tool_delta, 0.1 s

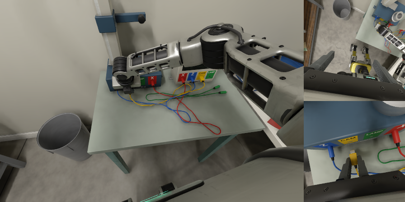R -108 464 426, -5 93 37, 99 0 13, 18. L -278 -89 168, 0 100 0, 95 0 31, 110. Base. Head -18 52. Camera 518, 0 79 62, 100 0 0

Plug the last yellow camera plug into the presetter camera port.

R514499506500500499482 L500500500 B500500500 E501499
